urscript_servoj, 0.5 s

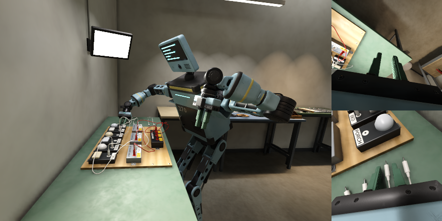R joints 98 89 -103 94 151 -39 88, 453 -465 3, 47 61 -64, 79 -61 0, 27. L joints 148 89 -95 127 -81 102 -139, 367 419 243, 20 1 -98, -3 100 0, 27. Torso joints 413. Base. Camera 849 909 443, -51 -83 -21, -86 51 5
servoj([1.7132, 1.5593, -1.8022, 1.6369, 2.6310, -0.6789, 1.5349]) # right
rq_move(193) # right
servoj([2.5777, 1.5537, -1.6545, 2.2231, -1.4085, 1.7800, -2.4306]) # left
rq_move(193) # left
set_torso([0.413])
set_base([0.000, 0.000, 0.0000])

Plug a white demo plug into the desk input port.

servoj([1.7080, 1.5595, -1.8051, 1.6292, 2.6455, -0.6827, 1.5162]) # right
servoj([2.5784, 1.5523, -1.6539, 2.2233, -1.4078, 1.7806, -2.4289]) # left
set_base([0.000, 0.000, -0.0001])
